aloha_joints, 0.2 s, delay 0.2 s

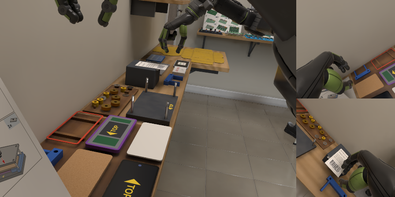R joints 68 80 -52 123 79 -73 28, 429 -315 142, 0 0 -100, 97 25 0, 27, tips 15 26 125, 24 68 126, 6 68 125, -10 40 66, -22 39 60. L joints 98 59 -58 99 76 -98 35, 498 315 290, 0 0 -100, -100 0 0, 27, tips 15 -26 125, 24 -68 125, 7 -68 125, -10 -40 66, -21 -39 60. Torso joints 332. Base. Camera 330 717 327, 15 -92 -35, -98 -20 10
[1.709, 1.025, -1.016, 1.725, 1.335, -1.714, 0.610, 0.28, 0.015, -0.026, 0.125, 0.024, -0.068, 0.125, 0.007, -0.068, 0.125, -0.010, -0.040, 0.066, -0.021, -0.039, 0.060, 1.193, 1.399, -0.908, 2.140, 1.381, -1.274, 0.485, 0.28, 0.015, 0.026, 0.125, 0.024, 0.068, 0.126, 0.006, 0.068, 0.125, -0.010, 0.040, 0.066, -0.022, 0.039, 0.060, 0.332, 0.000, 0.000, 0.000]

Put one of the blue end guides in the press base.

[1.530, 1.055, -1.057, 1.727, 1.258, -1.545, 0.596, 0.29, 0.015, -0.025, 0.125, 0.023, -0.068, 0.126, 0.007, -0.068, 0.125, -0.010, -0.040, 0.066, -0.021, -0.039, 0.059, 1.038, 1.495, -0.998, 2.148, 1.135, -1.140, 0.768, 0.28, 0.015, 0.026, 0.125, 0.024, 0.068, 0.126, 0.006, 0.068, 0.126, -0.010, 0.040, 0.066, -0.021, 0.039, 0.059, 0.332, 0.000, 0.000, 0.000]
